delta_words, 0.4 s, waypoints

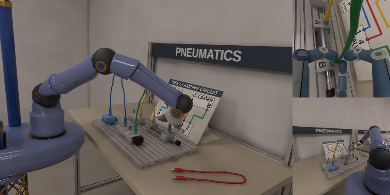R 138 343 981, -4 57 82, 100 0 5, 13, tips 0 -17 131, 12 8 130, -10 9 130. Base. Camera 461, 1 23 97, 100 -6 0

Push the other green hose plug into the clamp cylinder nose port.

R down 12 near 4 tipnear 27 tipright 2 open 15t500495501i508504503m490502502 B500500500
